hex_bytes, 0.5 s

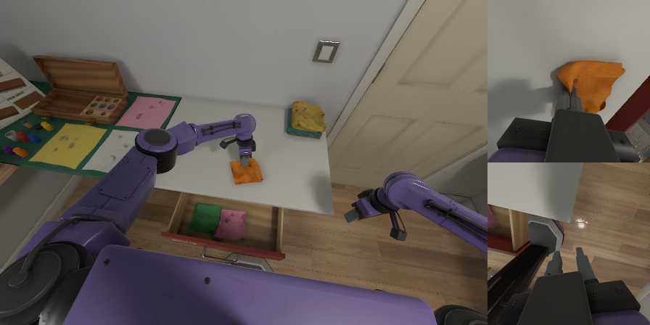R 372 613 177, -10 99 -3, 97 10 23, 30. L 6 698 447, 2 98 -19, 11 -20 -97, 5. Base. Head 9 57. Camera 1520, 0 84 54, 100 0 0

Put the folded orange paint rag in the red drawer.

800800800800800800AE67FC8F7622768809804F3B800800800800800
